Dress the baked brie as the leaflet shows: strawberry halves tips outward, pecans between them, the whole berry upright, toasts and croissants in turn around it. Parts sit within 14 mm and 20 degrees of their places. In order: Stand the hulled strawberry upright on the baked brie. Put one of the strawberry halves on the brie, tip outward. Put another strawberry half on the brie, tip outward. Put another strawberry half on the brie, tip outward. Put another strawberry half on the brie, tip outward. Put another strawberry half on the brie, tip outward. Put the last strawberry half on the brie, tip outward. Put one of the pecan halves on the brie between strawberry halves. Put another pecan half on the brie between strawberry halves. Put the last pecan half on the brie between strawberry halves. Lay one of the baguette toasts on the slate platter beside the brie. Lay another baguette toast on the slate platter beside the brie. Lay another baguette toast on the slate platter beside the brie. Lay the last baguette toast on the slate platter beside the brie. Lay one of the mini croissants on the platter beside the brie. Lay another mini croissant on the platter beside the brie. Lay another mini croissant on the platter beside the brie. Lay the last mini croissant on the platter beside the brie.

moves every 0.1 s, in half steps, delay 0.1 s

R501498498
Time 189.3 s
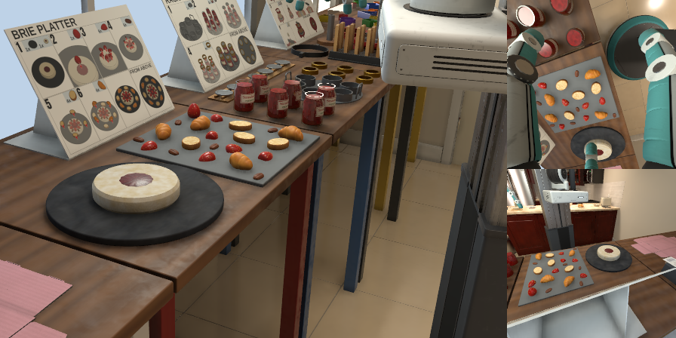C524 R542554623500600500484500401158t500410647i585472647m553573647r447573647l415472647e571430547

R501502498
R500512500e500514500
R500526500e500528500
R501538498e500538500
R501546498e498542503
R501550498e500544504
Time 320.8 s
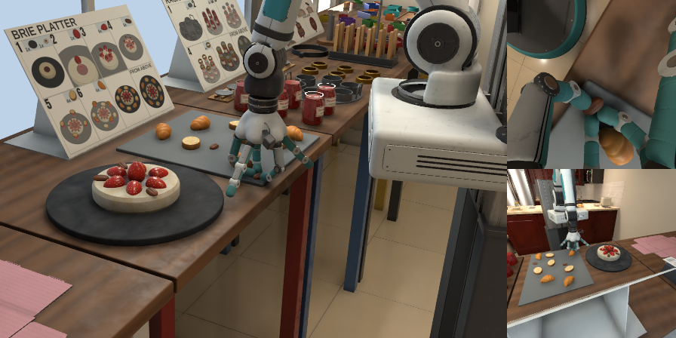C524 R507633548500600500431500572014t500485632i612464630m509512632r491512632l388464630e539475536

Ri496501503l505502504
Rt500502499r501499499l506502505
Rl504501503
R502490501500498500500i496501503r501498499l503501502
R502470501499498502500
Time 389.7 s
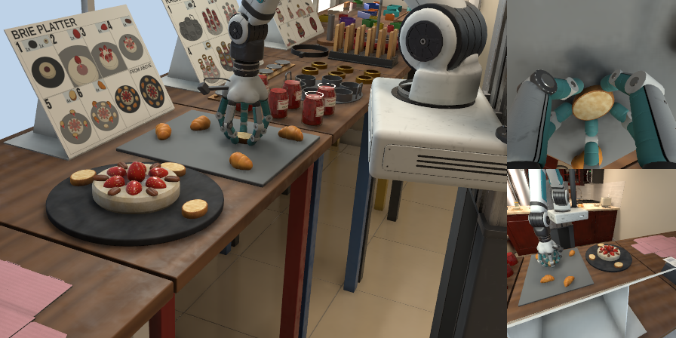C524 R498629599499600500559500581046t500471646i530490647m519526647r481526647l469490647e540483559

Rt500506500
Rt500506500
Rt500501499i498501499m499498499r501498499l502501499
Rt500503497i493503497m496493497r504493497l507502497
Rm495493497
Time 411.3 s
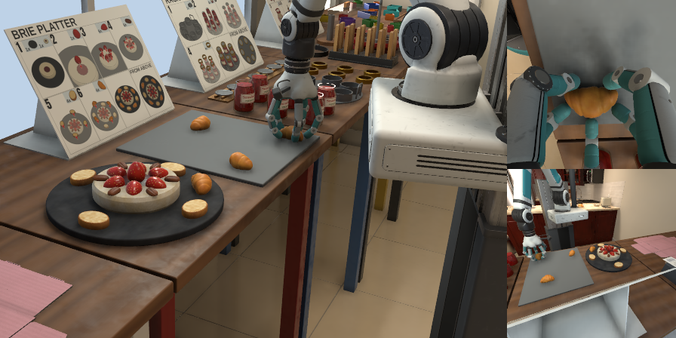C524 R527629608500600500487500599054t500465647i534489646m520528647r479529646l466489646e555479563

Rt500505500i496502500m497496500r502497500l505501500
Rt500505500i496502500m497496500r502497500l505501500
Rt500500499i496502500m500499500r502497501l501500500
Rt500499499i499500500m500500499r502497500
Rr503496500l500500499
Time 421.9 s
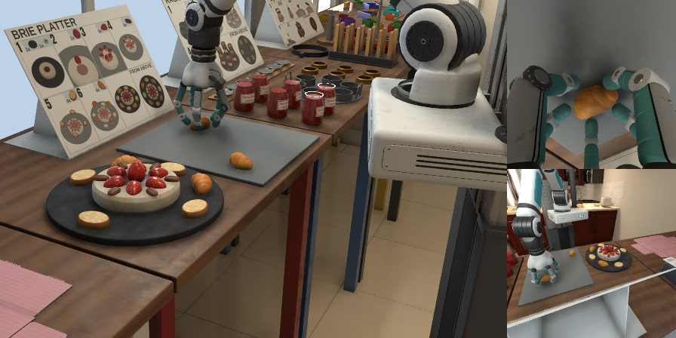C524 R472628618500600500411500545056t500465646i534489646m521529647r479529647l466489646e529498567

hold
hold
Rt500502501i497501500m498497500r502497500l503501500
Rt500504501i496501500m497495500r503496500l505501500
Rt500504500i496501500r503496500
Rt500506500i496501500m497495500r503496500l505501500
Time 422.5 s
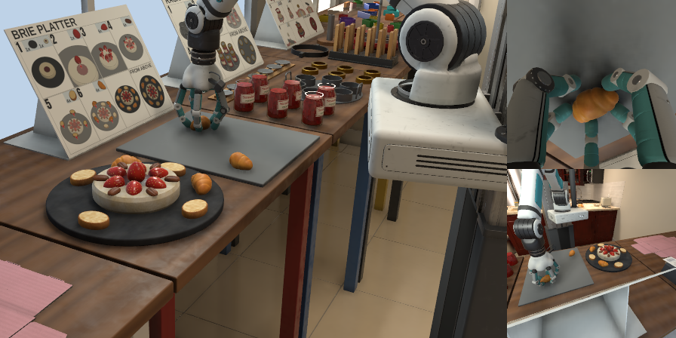C524 R472629618500600500411500545049t500467647i531490646m519526647r481527647l469490647e529498567

Rt500506500i495502500m499499500r503496500l500501500
Rt500505500i500501500r503496500l500500499
Rt500506500i501500500r500499500l500500499
Rt500506499
hold
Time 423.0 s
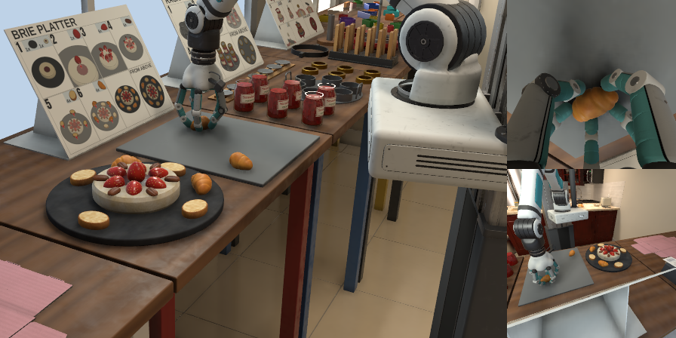C524 R472629618500600500411500545041t500475647i531490647m518525647r483524647l469489646e529498567

Rt500502498i494502498m496494497r504494497l504502499
Rt500503498i492503497m494492496r506491496l506502498
hold
Rm496494498r505494498l505503498
Ri495503498m498495498r503495498
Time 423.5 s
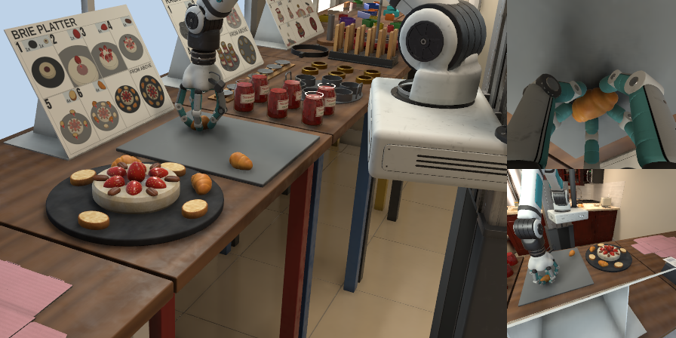C524 R472629618500600500411500545036t500476646i528490646m515523646r485522646l470489646e529498567

Rm500496499r501495498
Rl505504498
Rm499496499
R503488499
R503468499m499496499
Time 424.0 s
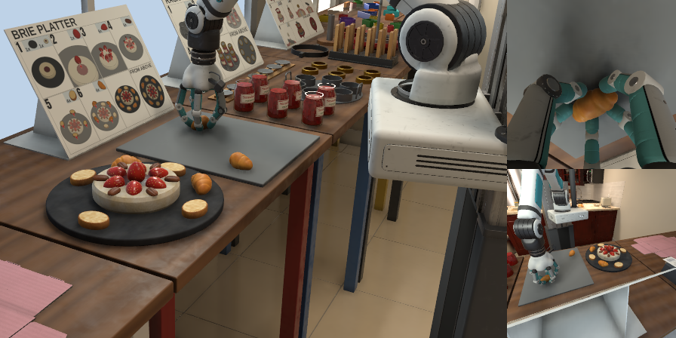C524 R472629618500600500411500545034t500477646i528490646m515522646r486521646l470490646e529498567

R500444488500506500500r500495499
R499426468500512500500m500496499l505504498
R497428441501514498500
R494446417500516500500
R492468402498516499500
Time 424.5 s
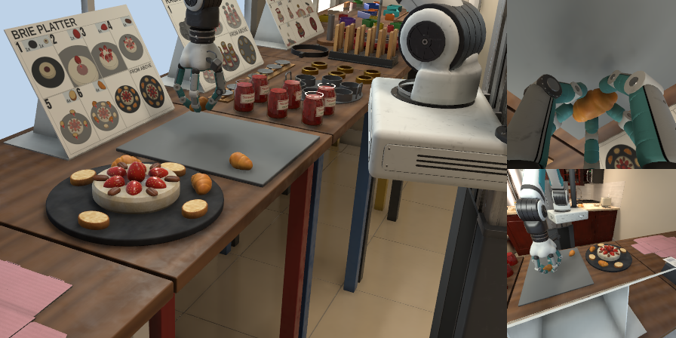C524 R472613610500600501415500552034t500478646i528490646m516522646r485521646l471490646e533489560

R490484396498516499500
R490494394500516500500
R491498392500516500500
R493498393498514499500r500495498
R492498395497514501500
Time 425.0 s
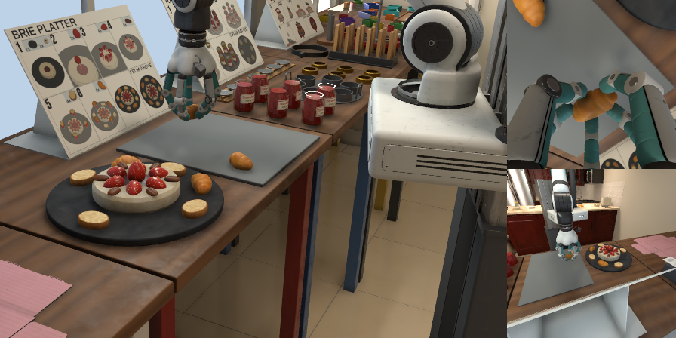C524 R469611581500600501424500564034t500478646i528490646m516522646r485521646l471490646e535480546

R492498395499516502500i495504498
R492498395500516500500m500496499l506504498
R491498395498516499500
R491498395497516501500l505504498
R491498395499514502500i495503498
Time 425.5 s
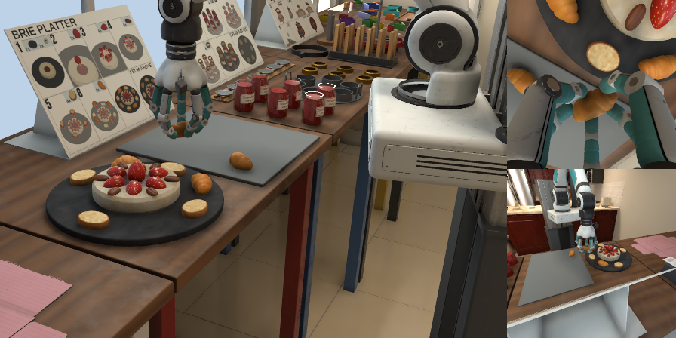C524 R466611553500600500434500575034t500478646i528490646m516522646r485521646l471490646e535476533

R493498396499514502500
R493498396498516499500
R491498395498516499500
R492498395497516501500
R492498398499516502500
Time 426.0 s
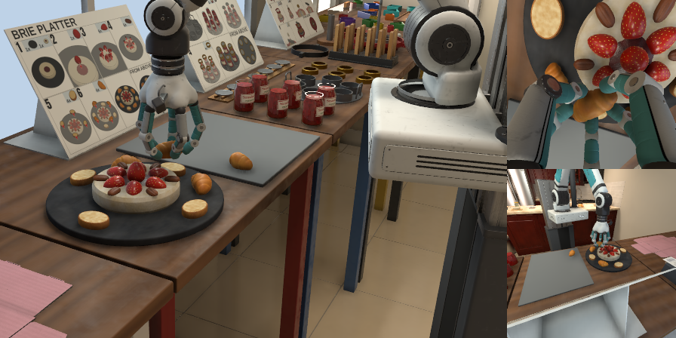C524 R463610524500600501445500584034t500478645i528490646m516522646r485521646l471490646e535475522

R492498398499514502500
R490500396497514501500
R491506399498516499500
R494512406498516499500
R495520423499516502500
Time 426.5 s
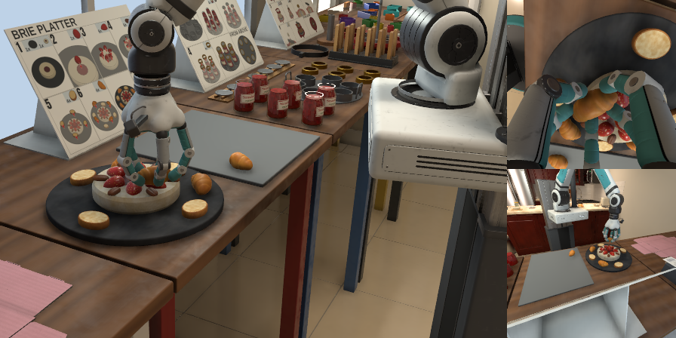C524 R460612496500600501458499591034t500478645i528490646m516522646r485521646l471490646e533477510

R496526450499516502500
R501524477497512501500
R502510494
hold
hold
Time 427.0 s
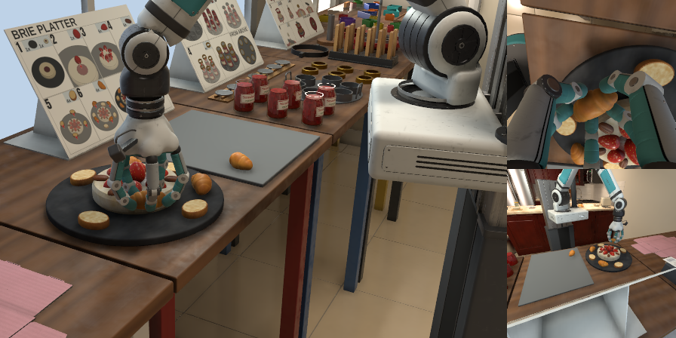C524 R460617486500600500467500595034t500478645i528490646m516522646r485521646l471490646e529481504

R502498501
hold
R502498504
R502498504
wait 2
R502518501
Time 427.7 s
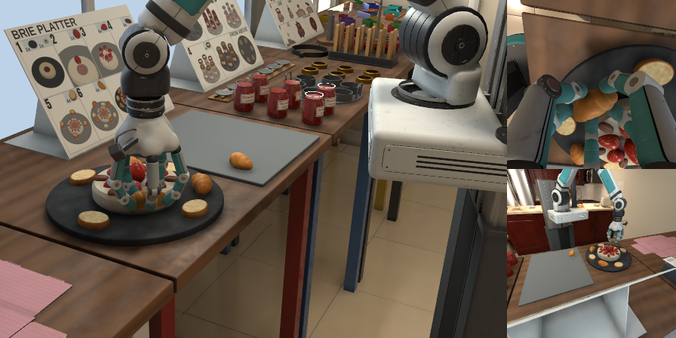C524 R460617486500600500467500595034t500478645i528490646m516522646r485521646l471490646e529481505

R503540502
R503544502
R502534501t500501500
R503522502
R503512502i496503498m500497499r500496499l504503498
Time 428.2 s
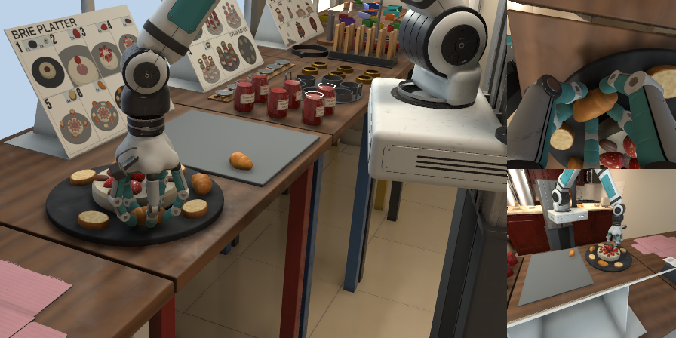C524 R460625486500600500467500595034t500478646i528490646m516522646r485521646l471490646e524485503

R503504502t500500499i499501500m500499500r500499500l501501500
R502500501i501500500m500501500r500501500l499500500
Rt500499500m501501500
Ri501500500r499500500l499500500
Rt500498501i501500500m501501500r499500500l499500500
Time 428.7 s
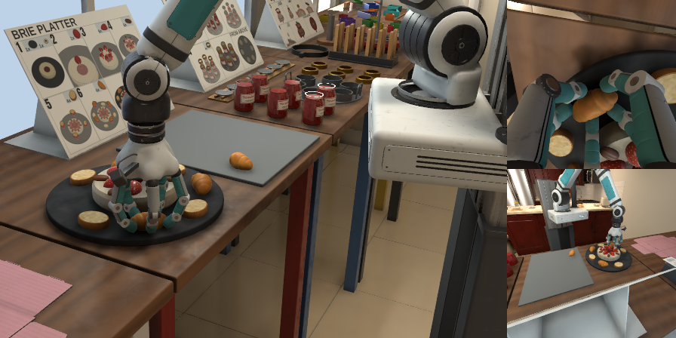C524 R460627486500600500467500594036t500477645i529490646m516524646r485522646l470489646e523486503

Rt500496500i503499500m502502500r497502500l497499500
Rt500491500i507498500m505505500r494506500l492498500
Rt500491500
Rt500493500i504499500m503503500r497504500l496499500
Rt500496500i501500500
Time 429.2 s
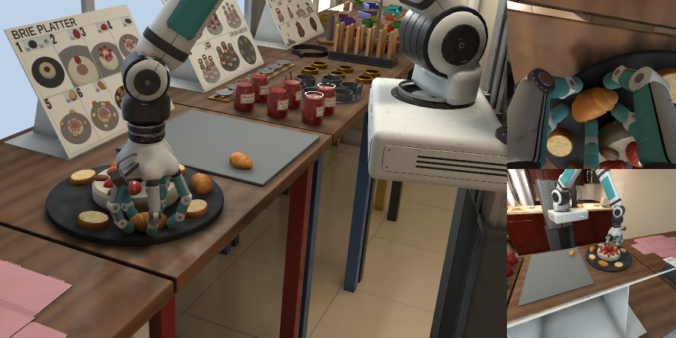C524 R460627486500600500467500594051t500468646i535488646m520528646r480527646l463487646e523486503

Rt500498500i499501500l502501500
Ri498501500
Ri498501500l503501500
Rl503501500
R503496502
R503476502
R504454505
R513434525
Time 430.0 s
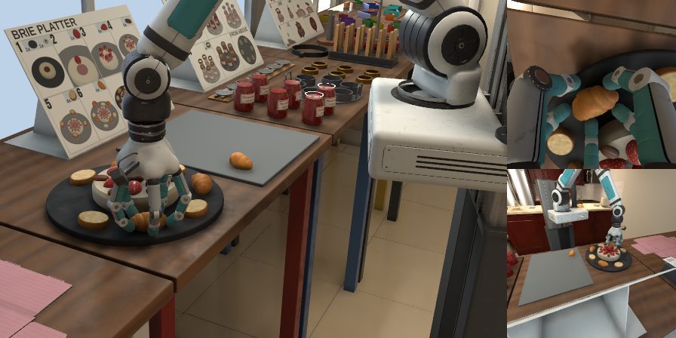C524 R460626486500600500467500594054t500465646i534489646m521529646r480528646l466489646e524485503

R527426551t500499500i501500500r499501500l499500500
R539440577500502500500
R546462591
R549480598
R551488602
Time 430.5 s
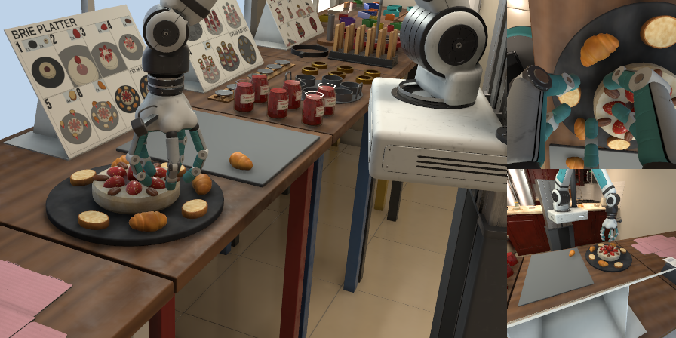C524 R467611501499600499468500595055t500464646i534489646m521529646r479529646l466489646e537474512

R553494603501502498500
R551494602
R551494602
R551494602
R551494602503502499500
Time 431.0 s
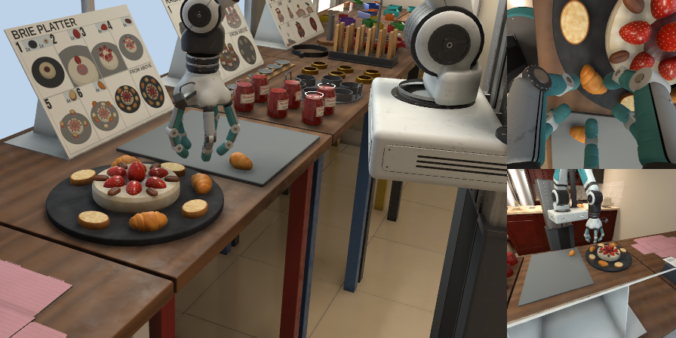C524 R480609528500600499469501595055t500464646i534489646m521529646r479529646l466489646e547469522

R551494602
R549498601
R545500593
R535508572502502501500
R525512549
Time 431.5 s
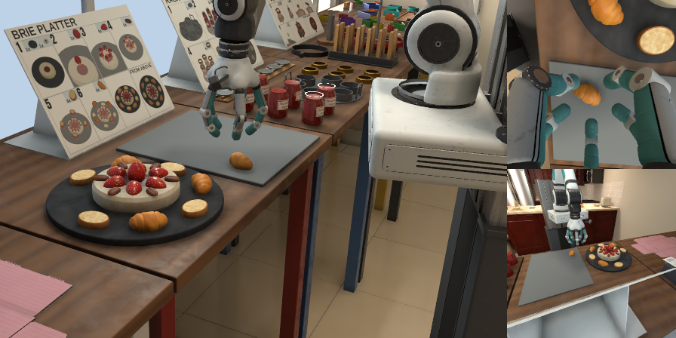C524 R493608554500600499470501595055t500464646i534489646m521529646r479529646l466489646e554467530

R514510526
R505502508501500498500
hold
hold
R503522499
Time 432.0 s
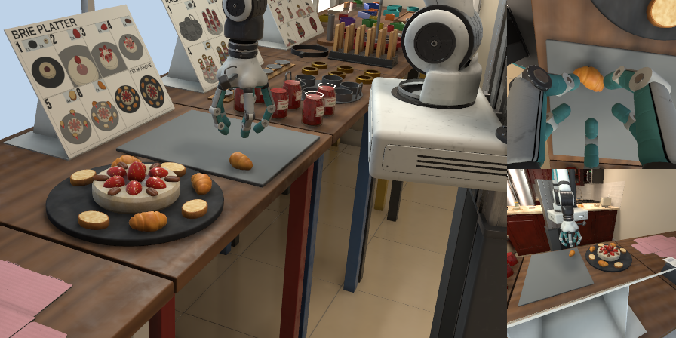C524 R496610561500600500470500596055t500464646i534489646m521529646r479529646l466489646e553468533

R503546499
R502560501500498500500
R502562501
R503554499
R503540499
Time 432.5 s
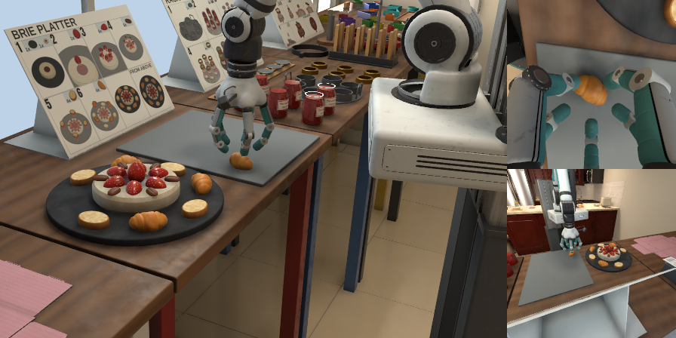C524 R496622561500600500470500595055t500464646i534489646m521529646r479529646l466489646e544472537

R502526501
R502516501
hold
hold
Ri499500500m499499500r501499500l501500500
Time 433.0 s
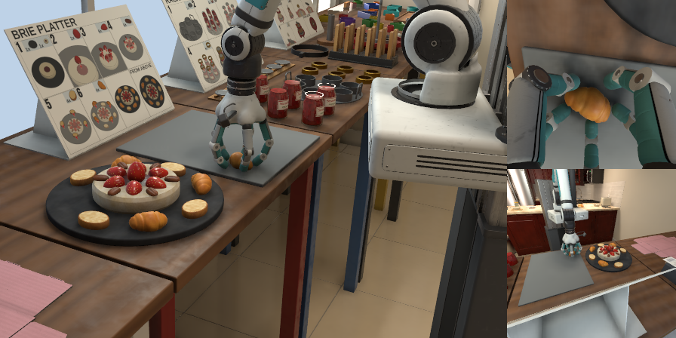C524 R496629561500600500470500595055t500464646i534489646m521529646r479529646l466489646e539476540

Rt500503500i496501500m497497500r503496500l504501500
R502500501
Rt500503500i496501500m497496500r503496500
Rt500503500i496501500m498496500r503496500l504501500
Rt500503500i496501500m501500500r500501500
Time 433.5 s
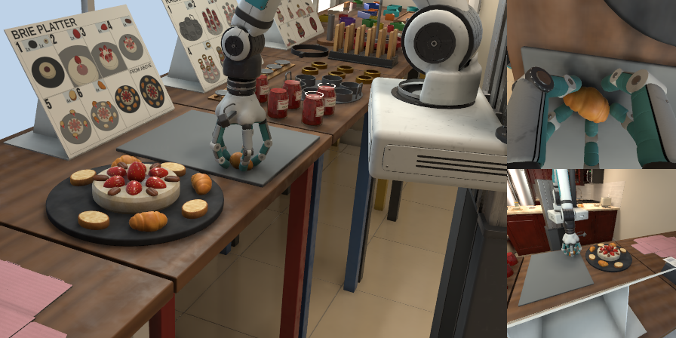C524 R496629561500600500470500595048t500467646i531490646m518525647r481525647l469490646e539476540

Rt500499500i496501500r500501500l504501500
Rt500498500i496501500m500501500l499500500
Ri496502500
Ri496502500
Ri496502500
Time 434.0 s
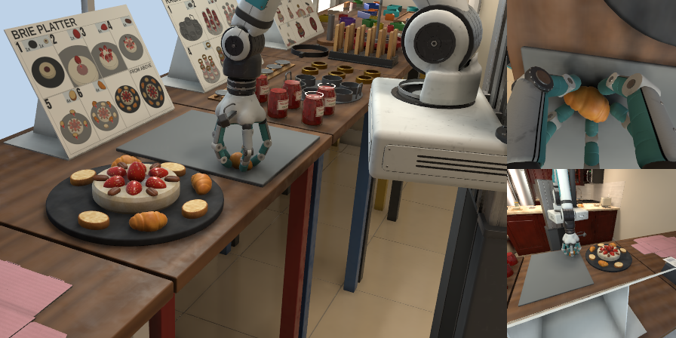C524 R496629561500600500470500595050t500466646i525492646m519526647r481526647l470490646e539476540

Ri495501500
Ri499500500m499499500r500499500
Rt500503499i496501497m497495498r503495498l505502498
Rt500504499i495502497m496494498r504494498l507502498
Rt500504499m496495498
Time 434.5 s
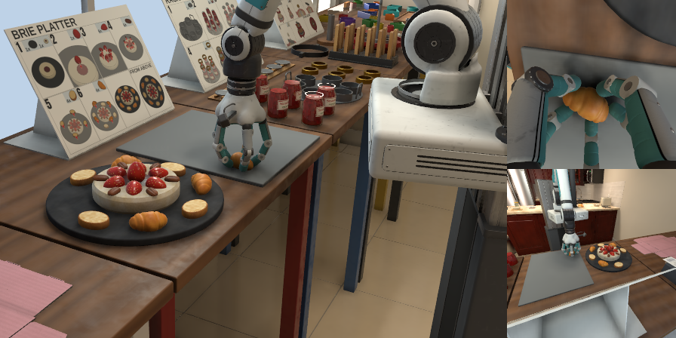C524 R496629561500600500470500595047t500467646i522493646m518524646r481525646l470491646e539476540

Ri495502498
Rr504496498
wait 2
R503478499
R499454497500502500500
R488432490500504500500
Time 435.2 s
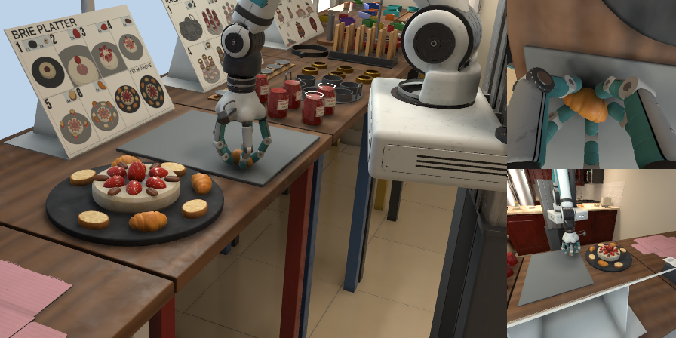C524 R496626561500600500470500595044t500468646i520493645m517523646r483524646l472491646e540475539

R472420480500506500500
R450428463500508500500i498501499r502496498l503501499
R430448450500508500500
R418470443498508499500
R415484440498508499500t500503499r502497499
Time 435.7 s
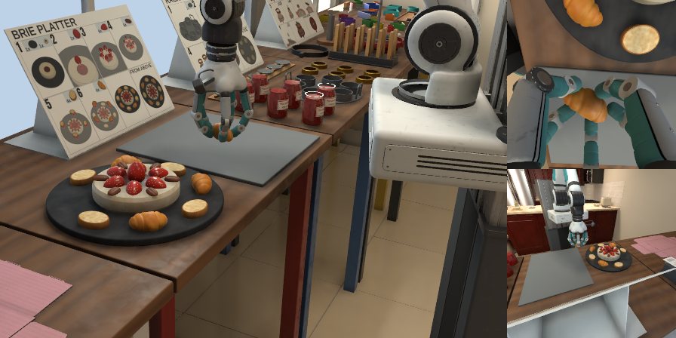C524 R484609552500600501476499597043t500468646i520493645m517523646r483523646l473491646e548469531

R414492438499508502500l503500499
R414492438499506502500r503498499
R415494440499506502500
R415494440499508502500
R416494439499508502500
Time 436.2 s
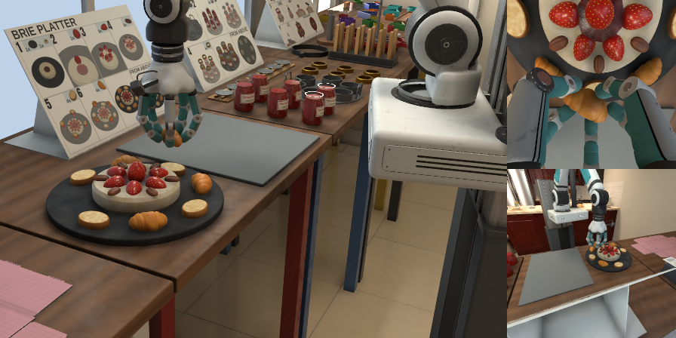C524 R460607535500600500483500598043t500468646i520493645m517523646r483523646l473491646e536475525

R414494438499508502500
R413494439499506502500
R415494440499506502500
R415498440499508502500
R416506442499508502500
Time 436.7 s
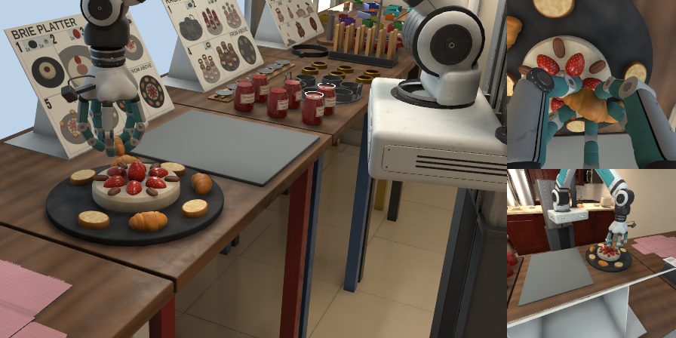C524 R436606518500600500490500599043t500468646i520493645m517523646r483523646l473491646e522485519

R423522446499508502500
R437538455499508502500
R461544472499508502500
R481540488499506502500
R496524500
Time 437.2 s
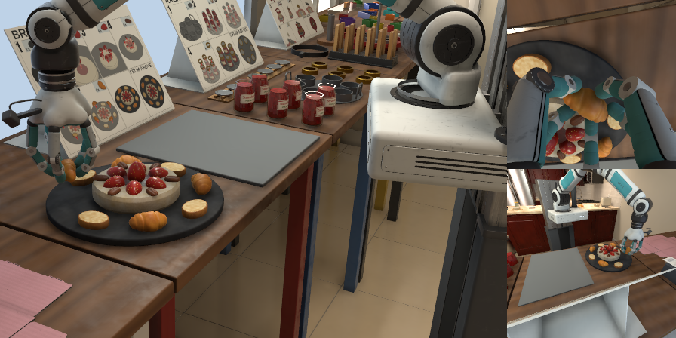C524 R419615506501600500497500600043t500468646i520493645m517523646r483523646l473491646e509501513

hold
hold
hold
hold
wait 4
R503518502
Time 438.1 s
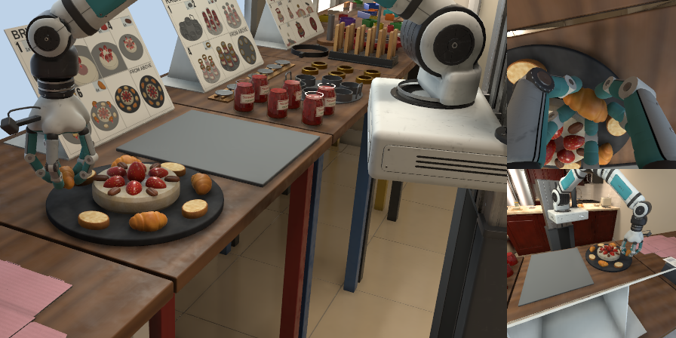C524 R419617506500600500498500600043t500468646i520493645m517523646r483523646l473491646e507503513

R505538503
R505544503
R502534501
R502522501
R502512501i499500500m499498499r501499500
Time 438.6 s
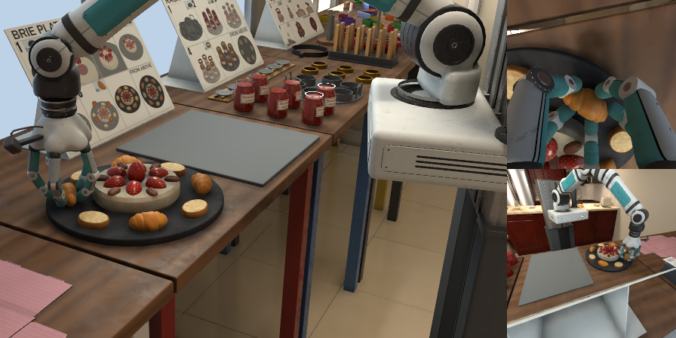C524 R419626506500600500498500600043t500468646i520493645m517523646r483523646l473491646e505507513

Rt500501500m500499500l501500500
Rt500499500i501500500m500501500r500501500l499500500
Rm500501500
Rt500499500i501500500m500501500r499501500l499499500
Rt500499500i501500500m501501500r499501500l499499500
Rt500498500i502499500m501502500r499502500l498499500
Rt500498500
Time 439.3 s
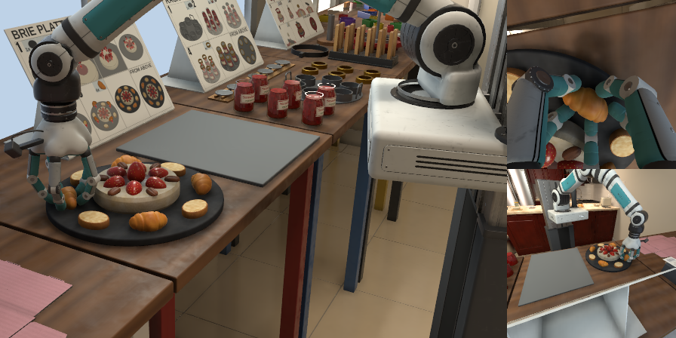C524 R419627506500600500498500600047t500466646i522493646m518524646r481524646l471491646e504508513

hold
Ri502500500m501501500r499501500l499499500
Rt500501500i505499500m501502500r499502500l498499500
Ri508498500m501502500
Ri508497500m501502500
Ri506498501l499500501
hold
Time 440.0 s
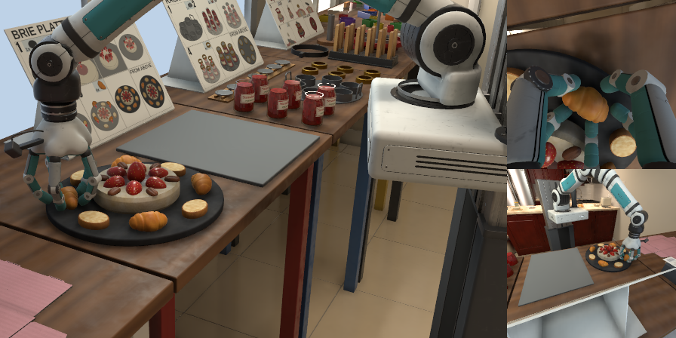C524 R419627506500600500498500600052t500465646i530490646m520527646r480527646l468490646e504508513

R503494502
R503478502
R503456502i501500500
R502430504
R503410507t500498500i503499500m502502500r498502500l498499499
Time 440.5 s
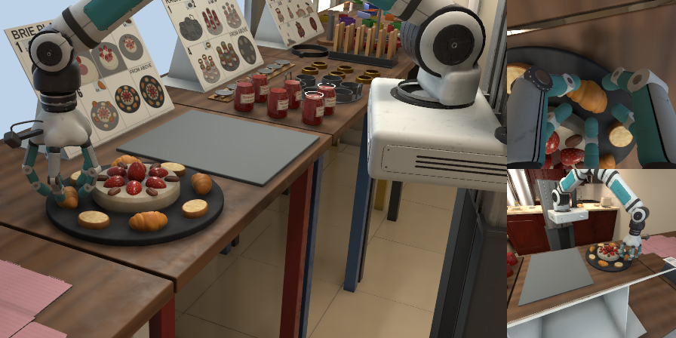C524 R419621506500600500498500600053t500465646i533489647m520528646r480528646l467490647e506505513

R506400516t500494500i506498500m504505500r496505500l494498499
R512400529t500491500i508497500m505507500r494508500l491497500
R523410546t500489500i510497500m506509500r494509500l489496500
R533422559t500489500i511497500m507510500r493510500l489496500
R543444573t500489500i511496500m507510500r493510500l489496500
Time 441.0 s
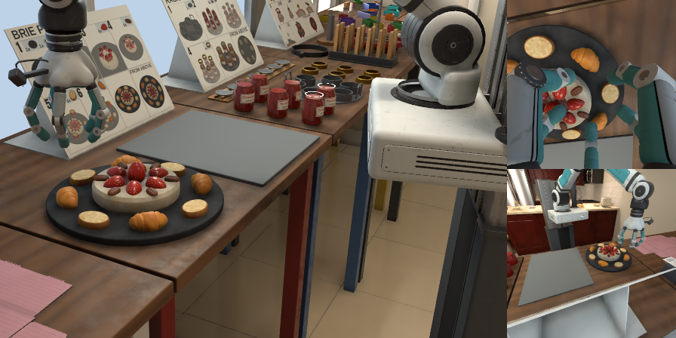C524 R422597514499600500498500600073t500455646i542486647m526536646r474536646l458486646e515493516

R552462581t500489500i511496500m507510500r493510500l489496500
R558478584t500489500i511496500m507510500r493510500l489496500
R563486583t500489500i512496500m507510500r493509500l488496500
R569490582t500489500i512496500m507510500r493509500l488497500
R571488579t500489500i512496500m507509500r493509500l488497500
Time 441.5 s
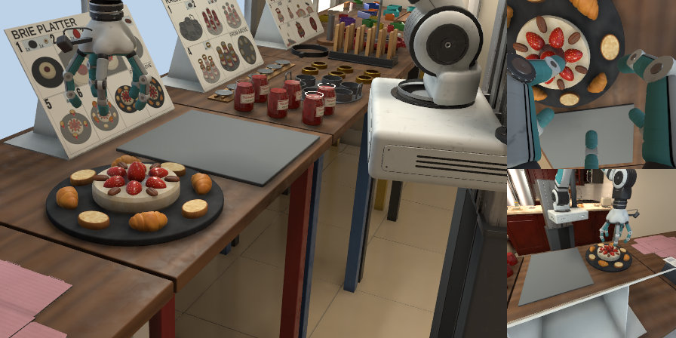C524 R437589535499600499498501600108t500438646i559481647m536550647r464550646l441481647e527481524

R576488575t500489500i511497500m507509500r493510500l489497500
R578490571t500488500i511497500m507509500r493510500l489496500
R580490568501502498500t500489501i511497500m507510500r493510500l489496500
R582488565t500490501i511496500m507510500r493509500l489496500
R585488564t500492501i511496500m507509500r493509500l489496500
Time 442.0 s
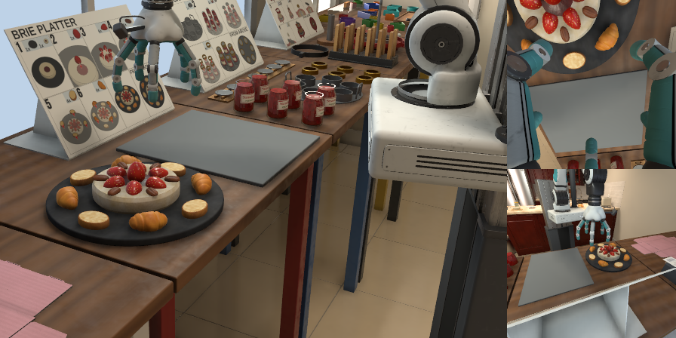C524 R457586555500600500498500600144t500420647i576476647m547565647r453565647l424475647e540473530

R585490564t500492500m505506500r495506500
R585492564t500495499m502503500
R582492565t500497499i501500500r500501500
R577494561
R569496559
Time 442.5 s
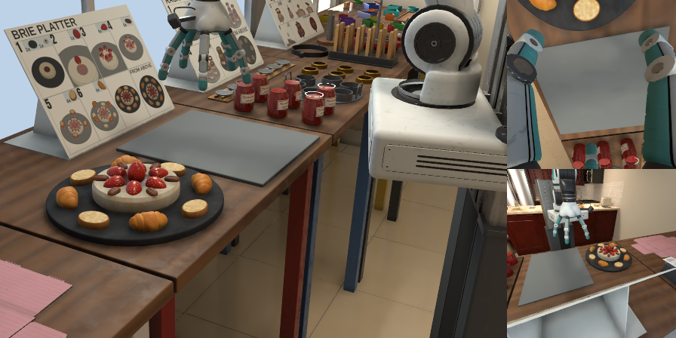C524 R479584572499600500498500600158t500410647i586472647m553573647r447573647l414472647e554467532

R552504548
R535510534
R518508516
hold
hold
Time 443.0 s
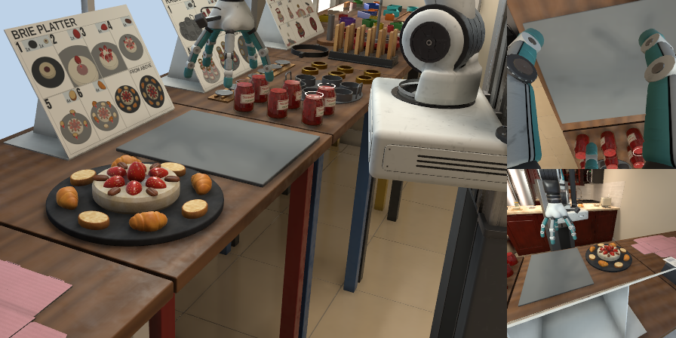C524 R489586581500600500498500600158t500410646i586472647m553573647r447573647l415472647e559466534

hold
hold
hold
R503500499
hold
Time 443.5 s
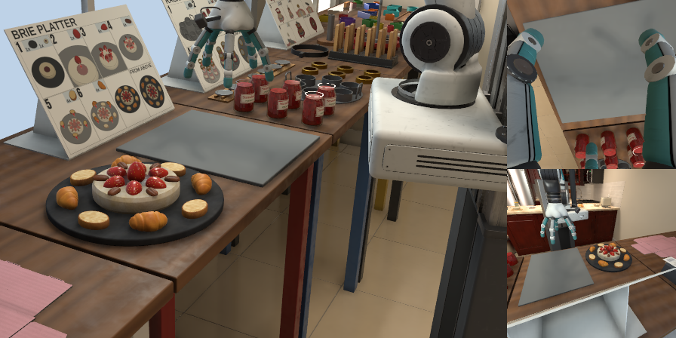C524 R489586581500600500498500600158t500410646i586472647m553573647r447573647l415472647e559466534

hold
hold
hold
hold
hold
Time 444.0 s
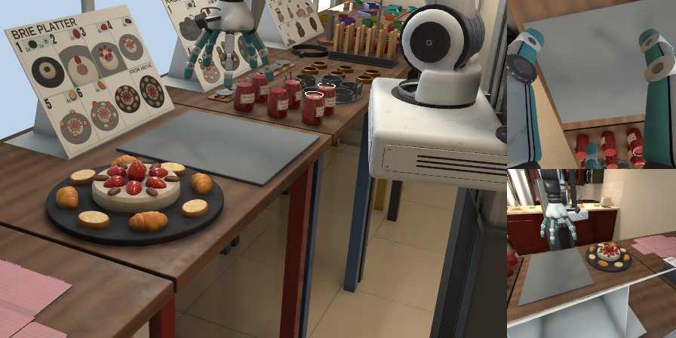C524 R489586581500600500498500600158t500410646i586472647m553573647r447573647l415472647e559466534

done
